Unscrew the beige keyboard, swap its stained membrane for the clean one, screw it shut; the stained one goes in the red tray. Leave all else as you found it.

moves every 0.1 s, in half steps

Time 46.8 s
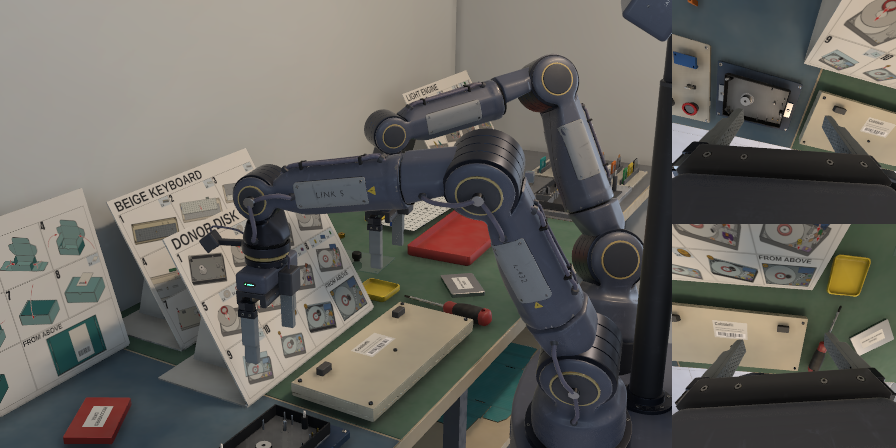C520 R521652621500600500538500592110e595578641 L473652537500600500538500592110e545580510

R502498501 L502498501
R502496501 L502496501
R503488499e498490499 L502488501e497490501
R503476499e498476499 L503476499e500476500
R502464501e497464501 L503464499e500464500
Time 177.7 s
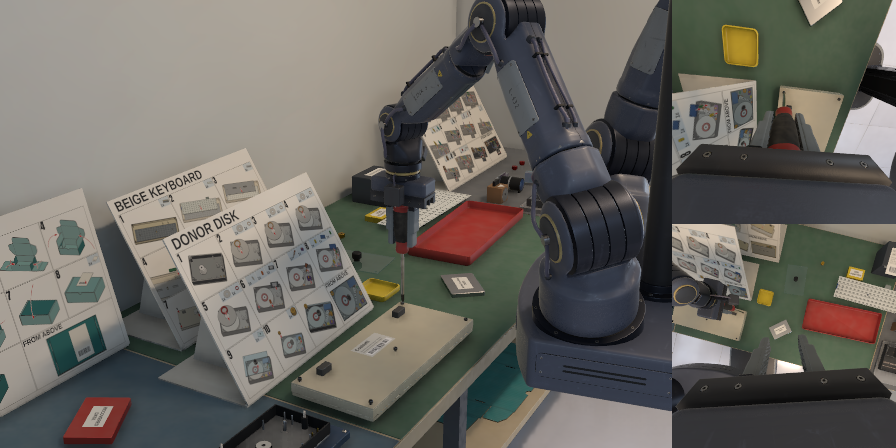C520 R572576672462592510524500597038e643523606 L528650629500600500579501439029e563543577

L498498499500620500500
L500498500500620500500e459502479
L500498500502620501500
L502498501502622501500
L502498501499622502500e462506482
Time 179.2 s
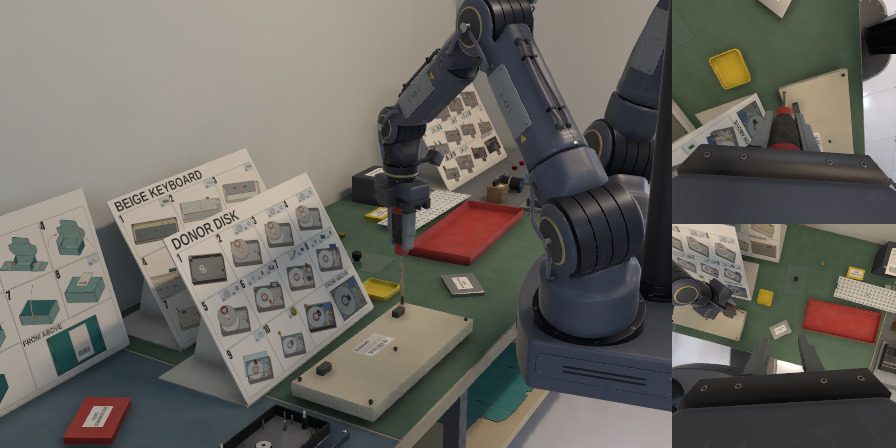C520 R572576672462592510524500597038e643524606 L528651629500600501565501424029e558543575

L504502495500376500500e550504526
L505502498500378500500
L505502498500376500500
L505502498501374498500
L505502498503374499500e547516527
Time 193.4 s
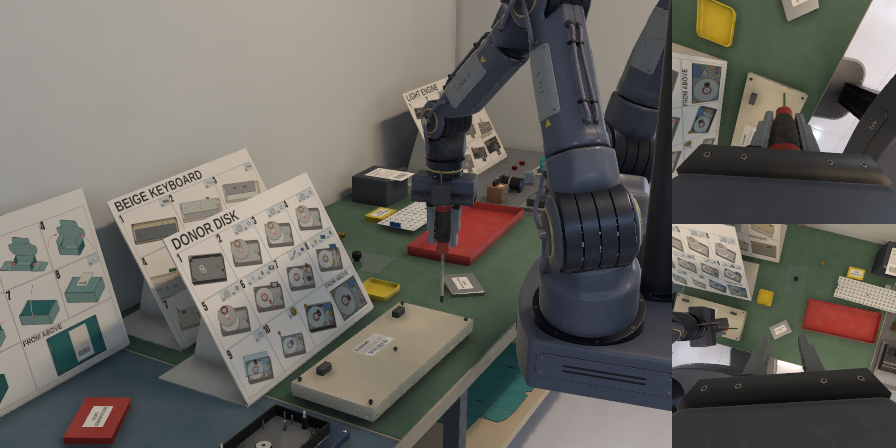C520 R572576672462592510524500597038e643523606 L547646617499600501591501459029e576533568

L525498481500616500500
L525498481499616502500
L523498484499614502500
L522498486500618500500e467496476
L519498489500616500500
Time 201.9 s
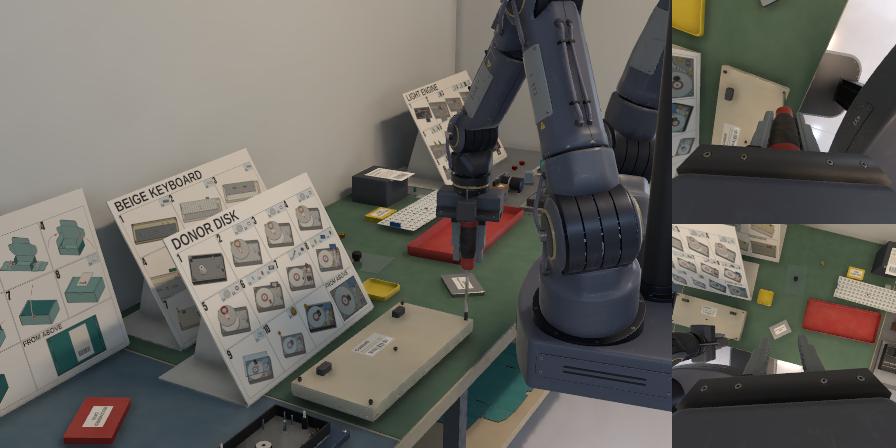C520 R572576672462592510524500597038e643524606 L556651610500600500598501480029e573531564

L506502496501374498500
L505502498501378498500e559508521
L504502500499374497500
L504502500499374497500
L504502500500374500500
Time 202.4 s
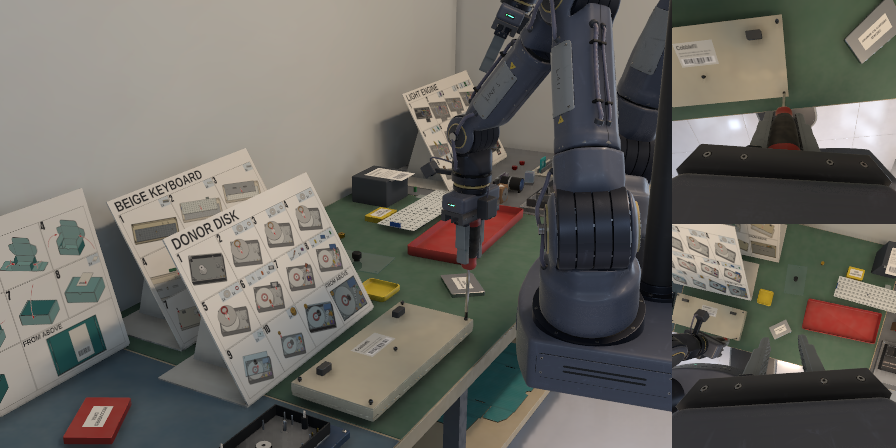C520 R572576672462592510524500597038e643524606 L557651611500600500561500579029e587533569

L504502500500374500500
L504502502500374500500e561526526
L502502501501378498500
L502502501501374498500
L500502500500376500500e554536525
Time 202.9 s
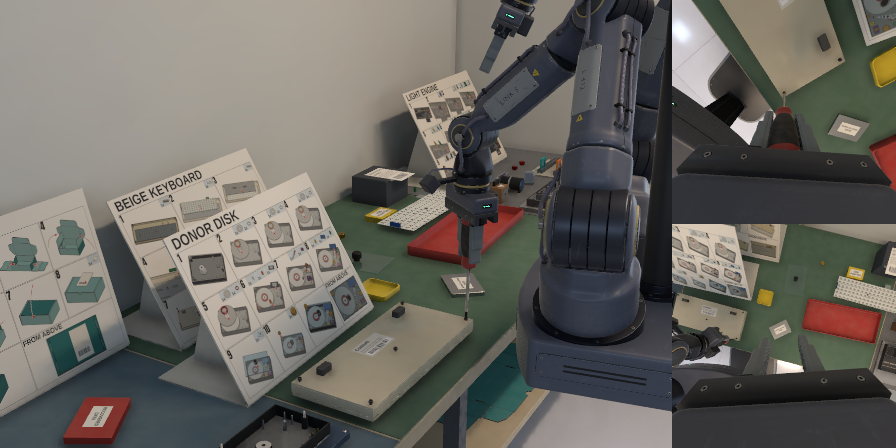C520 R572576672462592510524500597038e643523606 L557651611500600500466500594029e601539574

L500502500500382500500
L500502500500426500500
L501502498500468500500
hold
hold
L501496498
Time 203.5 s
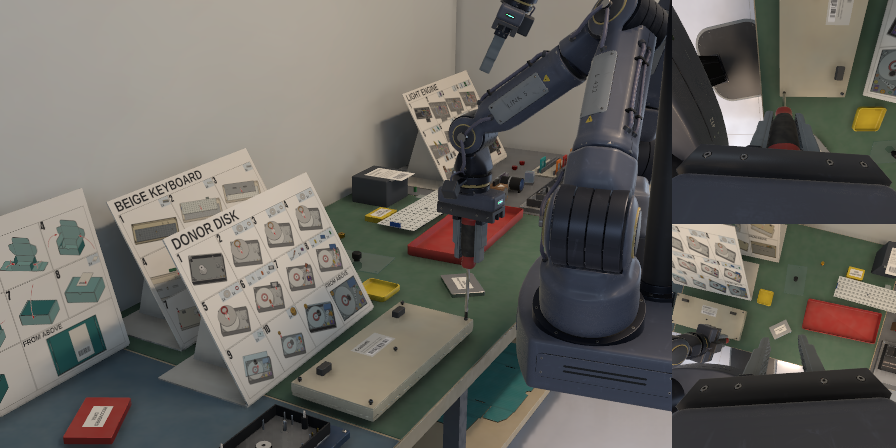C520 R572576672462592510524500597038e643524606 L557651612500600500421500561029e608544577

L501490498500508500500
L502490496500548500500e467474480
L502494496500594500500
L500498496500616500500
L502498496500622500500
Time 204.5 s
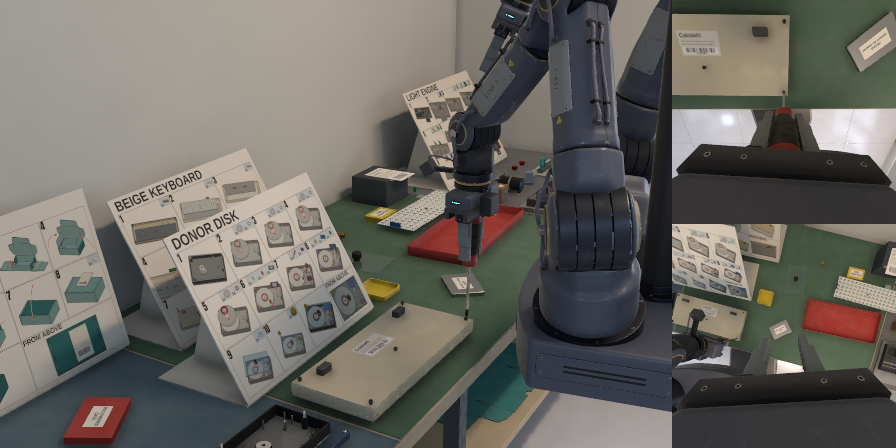C520 R572576672462592510524500597038e643524606 L557650611500600500570500571029e584532567

L498500495500624500500
L497500496500622500500
L499498497500622500500e452498484
L498498499500622500500
L499498497500620500500
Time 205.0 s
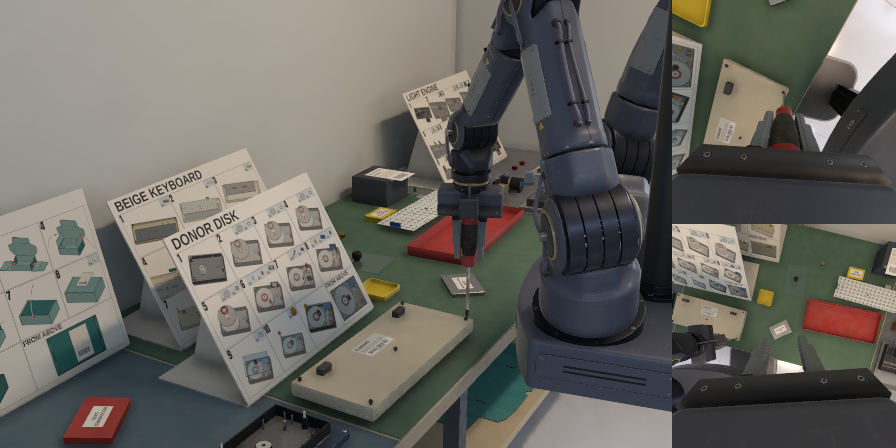C520 R572576672462592510524500597038e643524606 L557650610500600500594500467029e570531562

L498498499500620500500
L498498499502620501500
L498500499502624501500e455508488
L500500500500620500500
L501498503500622500500
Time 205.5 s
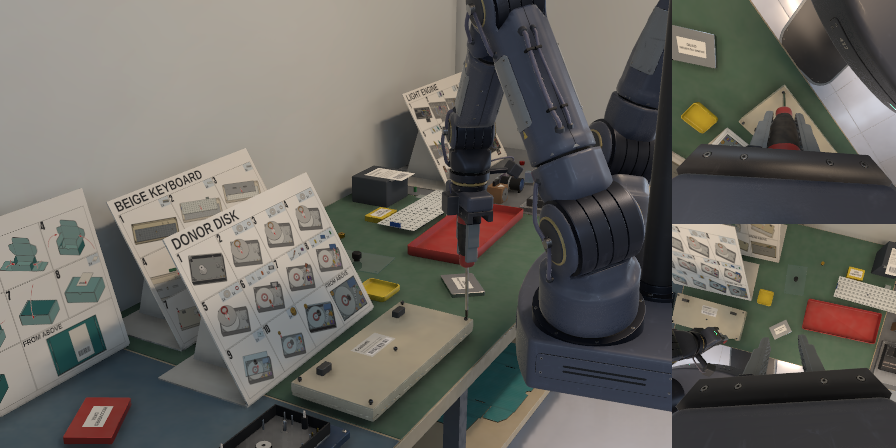C520 R572576672462592510524500597038e643524606 L556650611500600500512500401029e557532559

L501498503500624500500
L502498501502620501500
L503500499502612501500e464514492
L503504499500574500500
L501510498500518500500
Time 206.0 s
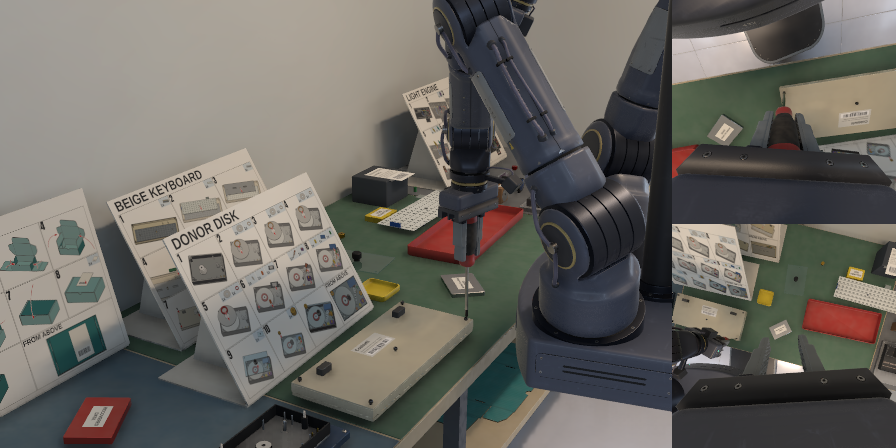C520 R572576672462592510524500597038e643523606 L556650611500600500424500435029e547536557

L501508498500454500500
L501504494500406500500
L501502494500382500500
L503502495500376500500e551486513
L503502495498376499500
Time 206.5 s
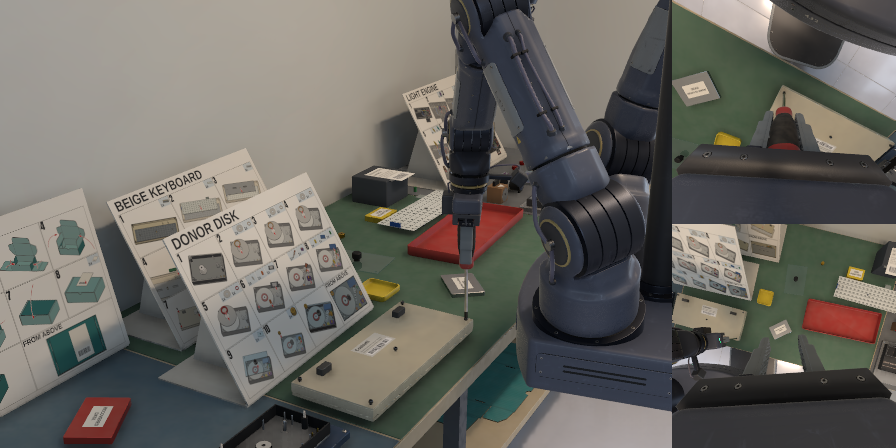C520 R572576672462592510524500597038e643524606 L556651611500600501490501400029e555533559

L503502495498374499500
L505502494501372498500
L505502494500374500500e556492517
L506502496499376497500e557494520
L506502496499378497500
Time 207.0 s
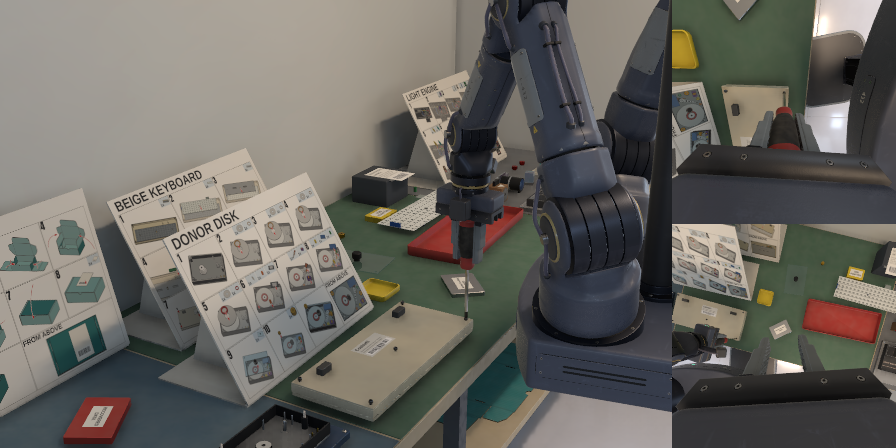C520 R572576672462592510524500597038e643524606 L556651610500600501586501449029e568531562

L506502496499376497500
L505502498501376498500
L505502498501376498500
L504502500501378498500
L504502500499376497500e560512524
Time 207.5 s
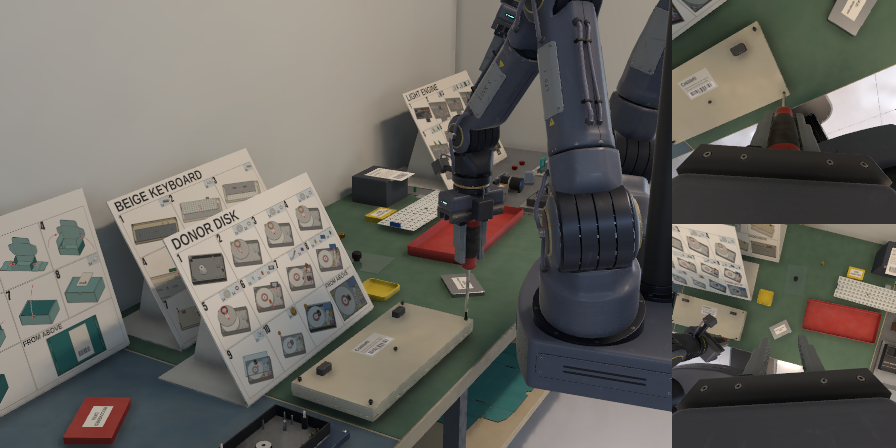C520 R572576672462592510524500597038e643524606 L557651610500600501584500555029e581532566

L504502500498376499500
L504502502500376500500
L504502502500374500500
L502502501501376498500
L500502500501374498500
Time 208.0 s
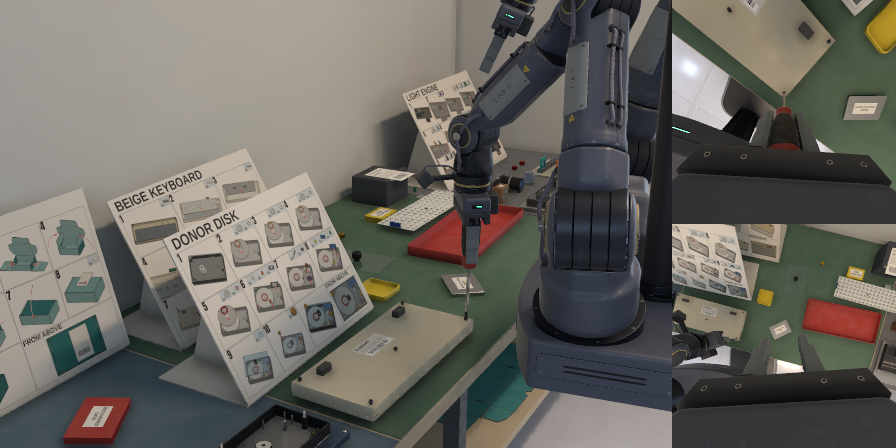C520 R572576672462592510524500597038e643524606 L557651611500600500486500599029e596536572

L500502500500378500500e557532525
L500502500500384500500
L500502500500426500500
L501502498500468500500
hold
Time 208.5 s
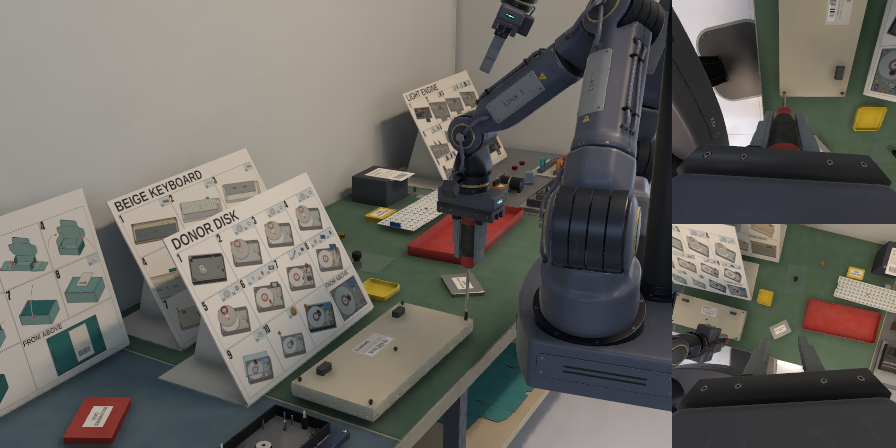C520 R572576672462592510524500597038e643524606 L557651612500600500421500562029e606542576

hold
L501496498
L501490498500508500500
L502490496500550500500
L502494496500594500500e464474483
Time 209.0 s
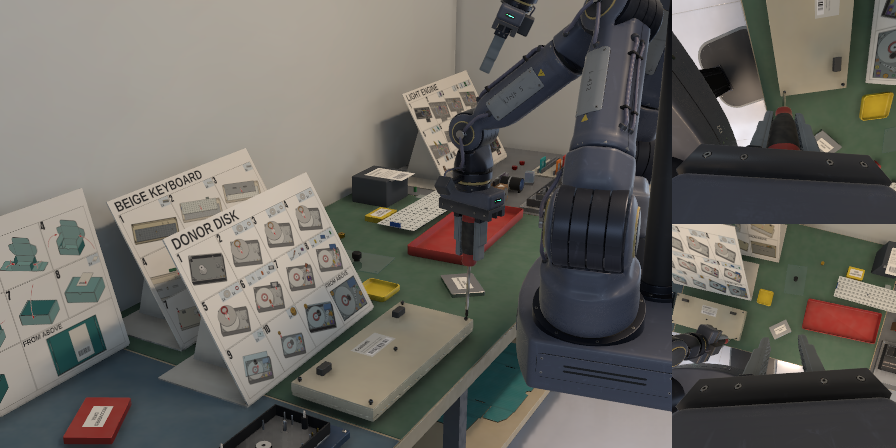C520 R572576672462592510524500597038e643524606 L557650611500600500439500579029e605540575

L502498496500616500500
L502498496500618500500
L501498494500622500500
L501498494500622500500e448480478
L500498496500622500500
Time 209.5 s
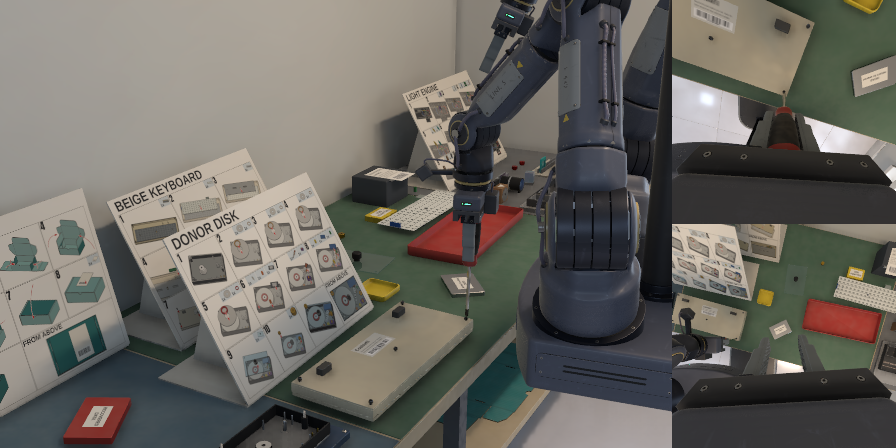C520 R572576672462592510524500597038e643523606 L557650611500600500533500595029e591533569

L500500496500622500500
L498500495500622500500
L498498495500620500500
L497498496500622500500e451494482
L497498496500622500500
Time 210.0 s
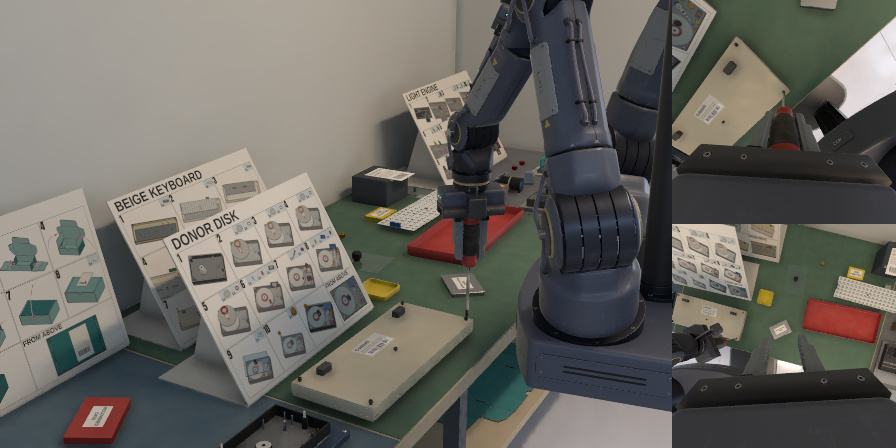C520 R572576672462592510524500597038e643524606 L557650610500600500600500501029e576531564

L498498499500624500500
L498498499500624500500
L498500499500622500500
L498498499502622501500e455504488
L498498499502620501500
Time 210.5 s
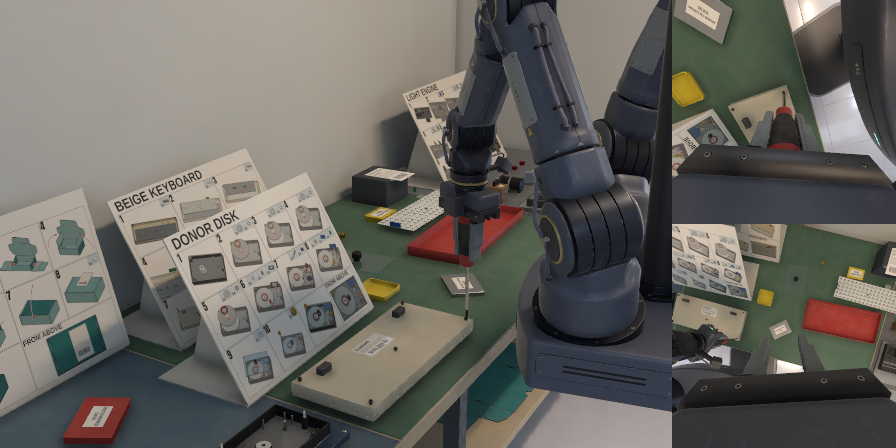C520 R572576672462592510524500597038e643524606 L556649611500600500544500410029e563531560

L500498500500622500500
L500500500500622500500
L501500503500620500500
L502498501500622500500e460514490
L502498501500614500500
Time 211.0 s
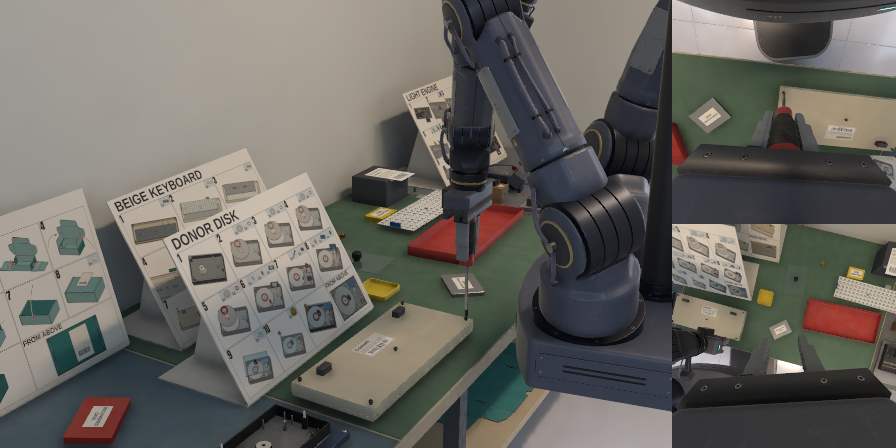C520 R572576672462592510524500597038e643523606 L556649611500600500438500421029e550535557

L503504499502572501500
L501510498500518500500
L502508496500454500500
L501504494500404500500
L501502494500382500500
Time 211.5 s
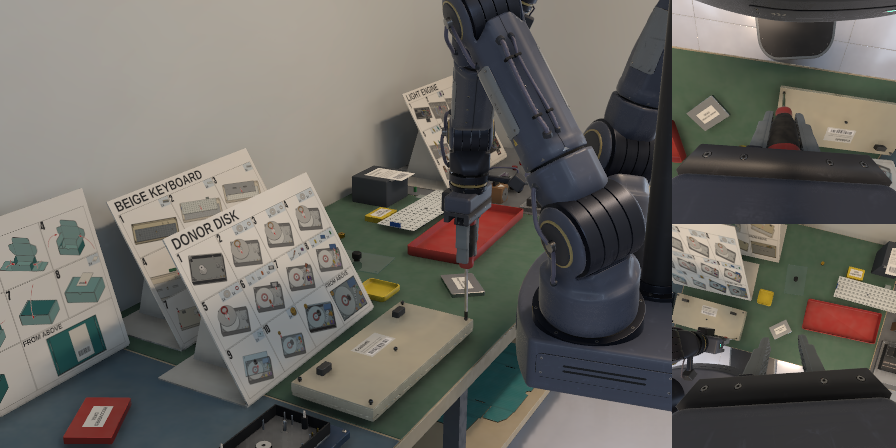C520 R572576672462592510524500597038e643523606 L556651611500600501460501408029e550535558

L503502495498378499500e549486514
L503502495498378499500
L503502493500378500500
L505502494500376500500
L504502495498376499500e555494519
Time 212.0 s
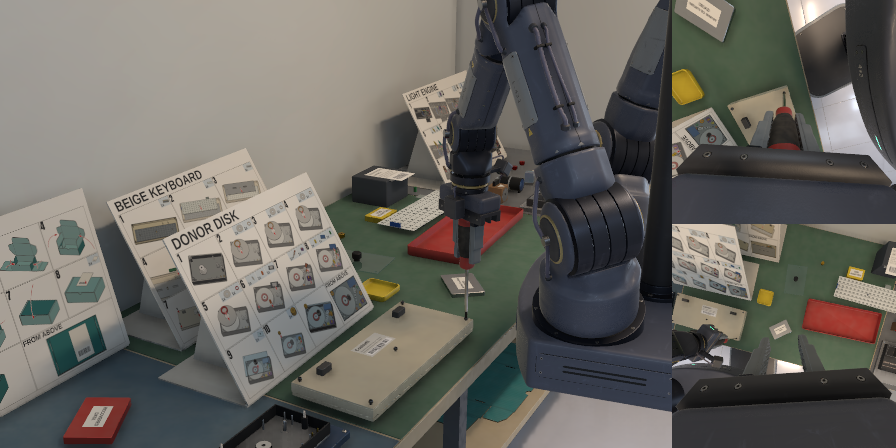C520 R572576672462592510524500597038e643524606 L556651610499600501564501423029e563532561

L504502495499376497500
L506502496501376498500
L506502496500376500500
L505502498499376497500
L505502498499378497500e556508522
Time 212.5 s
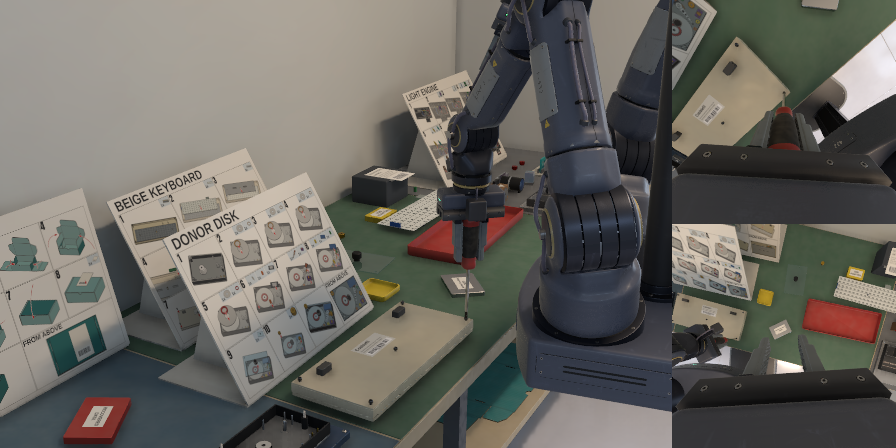C520 R572576672462592510524500597038e643524606 L557651610500600501599500513029e576531565

L504502500501374498500
L506502501500374500500
L504502500500378500500
L502502501501378498500
L502502501501378498500e557522525
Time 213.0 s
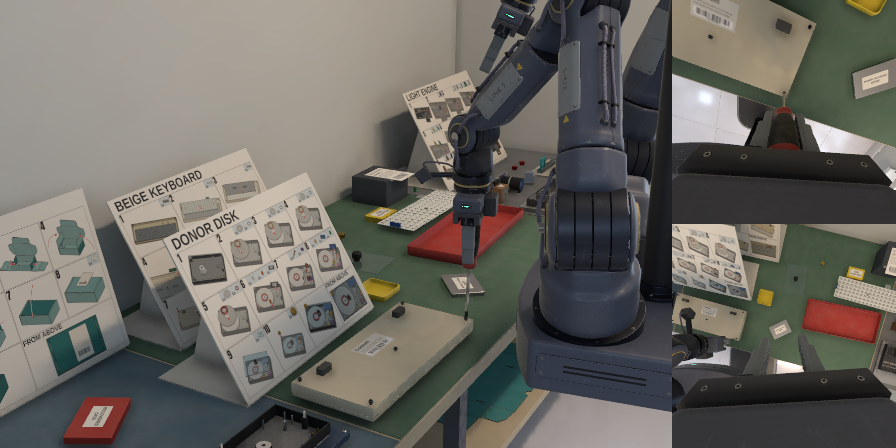C520 R572576672462592510524500597038e643524606 L557651611500600501519499598029e591534570

L502502501500376500500
L502502501500378500500
L500502500500378500500
L500502500500384500500e551534524
L500502500500426500500
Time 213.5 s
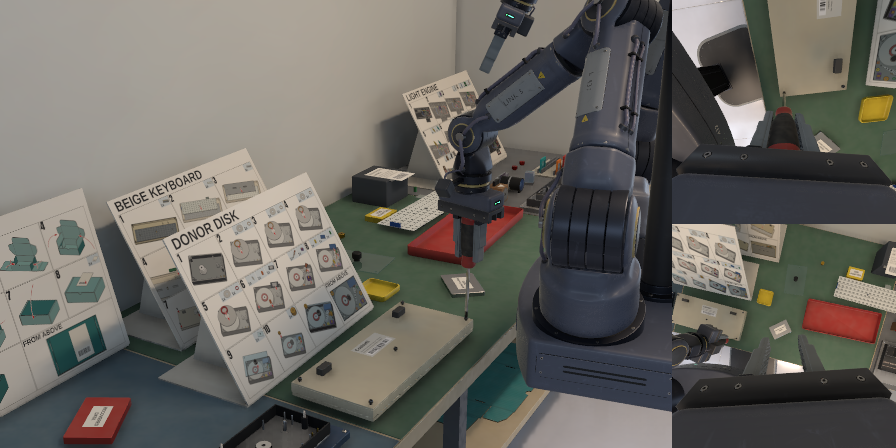C520 R572576672462592510524500597038e643524606 L557651612500600500425500566029e605541576

L501502498500470500500
L501502498
hold
L501500498
L501496498
L501490498500508500500e485486489
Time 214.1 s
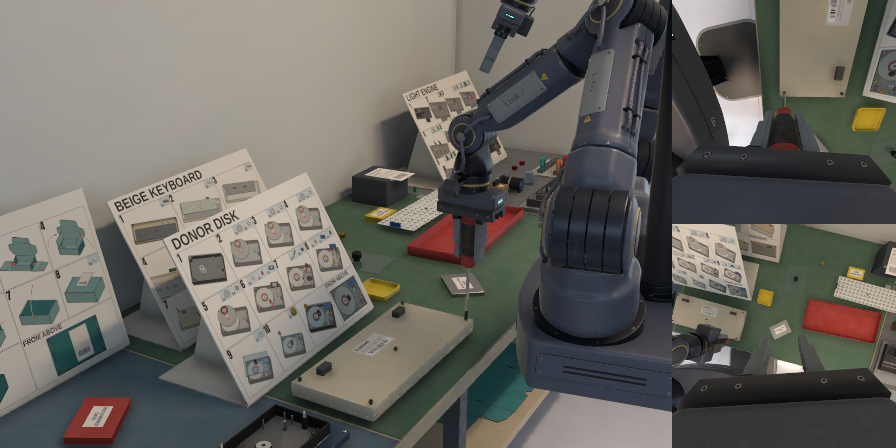C520 R572576672462592510524500597038e643524606 L557650612500600500421500561029e607542576

L502490496500550500500e461470479
L502494496500594500500e447466475
L502498496500616500500
L502498496500622500500
L501498494500620500500
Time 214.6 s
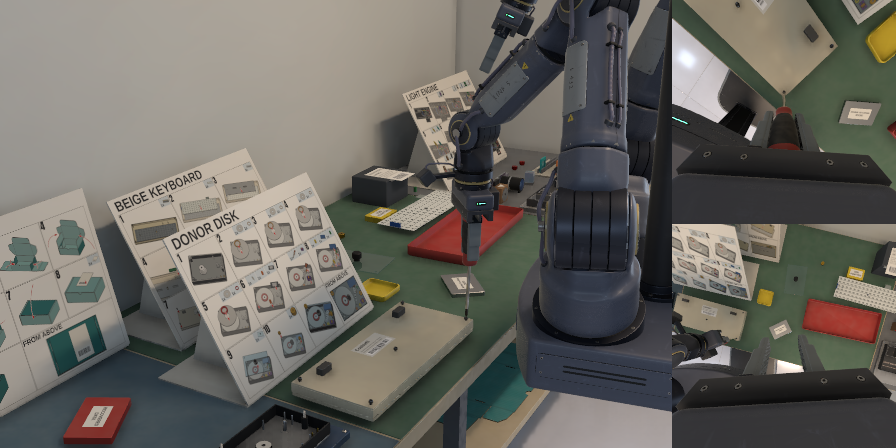C520 R572576672462592510524500597038e643524606 L557649611500600500499500600029e594535570

L501498494500622500500e448482480
L500498496500624500500
L500500496500620500500
L498500495500622500500
L498498495500622500500
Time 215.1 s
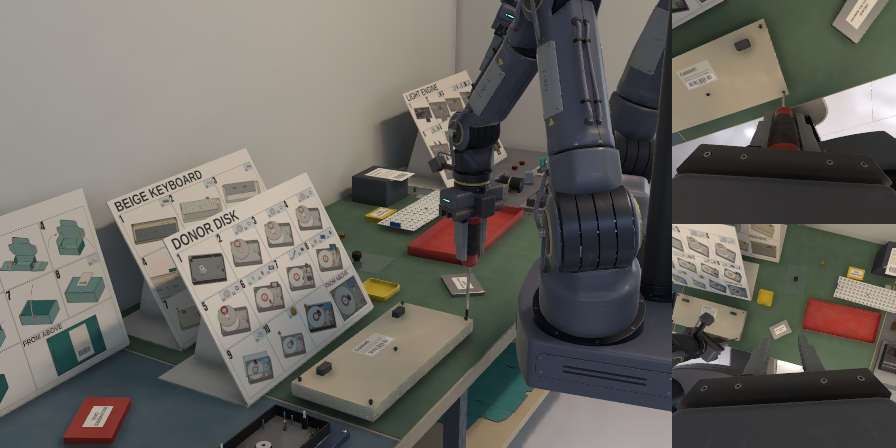C520 R572576672462592510524500597038e643524606 L557650610500600500590500543029e579531565

L498498495500622500500e451496482
L499498497500620500500
L499500497500622500500
L496498498500622500500
L498498499500622500500
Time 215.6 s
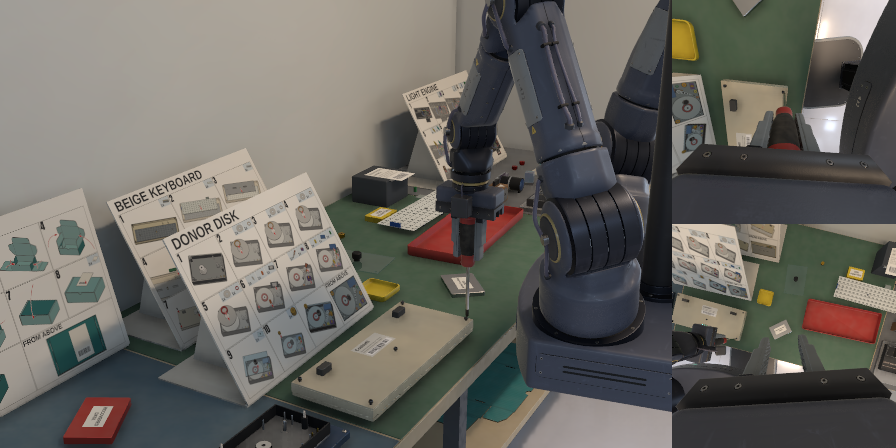C520 R572576672462592510524500597038e643524606 L556649610500600500578500438029e565531560

L498498499502620501500e457506489
L499498502502620501500
L500498500500622500500
L500500500500620500500
L499500502500620500500
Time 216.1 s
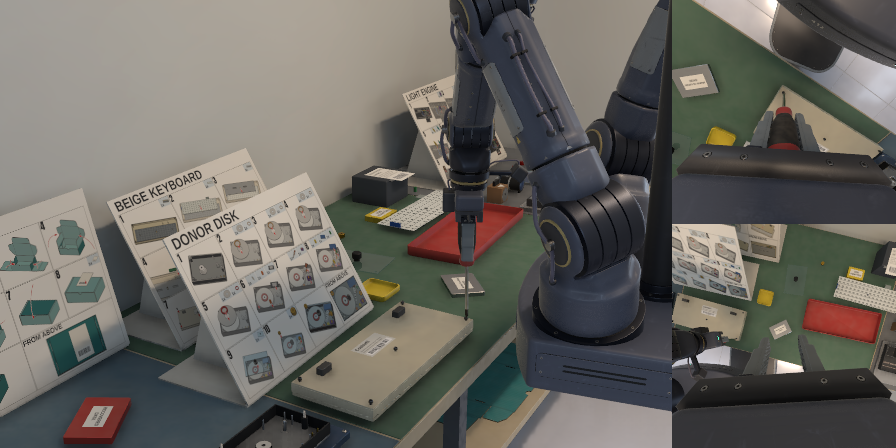C520 R572576672462592510524500597038e643523606 L556649611500600500477500403029e553533557

L502498501500620500500e462516491
L504500502502612501500
L503504499502572501500
L501508498500520500500
L502508496500454500500
